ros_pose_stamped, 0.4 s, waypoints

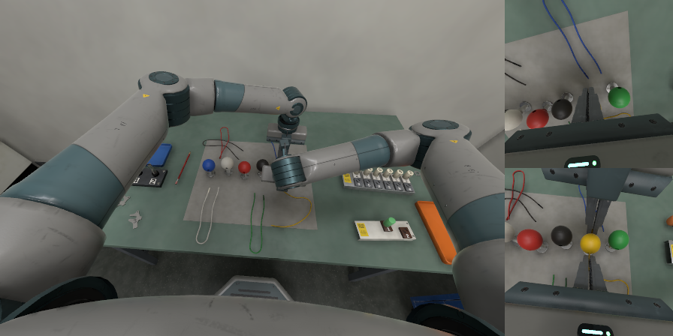R 525 -73 57, 50 -4 -87, -9 -100 0, 4. L 609 -79 57, -7 0 -100, -9 -100 0, 3. Base. Camera 130 4 647, 60 4 -80, 7 -100 0
right_pose: {position: {x: 0.5250, y: -0.0729, z: 0.0567}, orientation: {x: 0.965, y: -0.043, z: 0.259, w: 0.011}}
right_gripper: {position: 0.0043}
left_pose: {position: {x: 0.6086, y: -0.0786, z: 0.0570}, orientation: {x: 0.998, y: -0.043, z: -0.034, w: 0.001}}
left_gripper: {position: 0.0027}
base: {forward: 0.0000, left: 0.0000, turn_left: 0.000}

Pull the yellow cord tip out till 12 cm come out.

right_pose: {position: {x: 0.5244, y: -0.0725, z: 0.0577}, orientation: {x: 0.965, y: -0.043, z: 0.259, w: 0.011}}
right_gripper: {position: 0.0198}
left_pose: {position: {x: 0.6106, y: -0.0789, z: 0.0569}, orientation: {x: 0.999, y: -0.043, z: -0.033, w: 0.001}}
left_gripper: {position: 0.0000}
base: {forward: -0.0002, left: 0.0002, turn_left: 0.001}
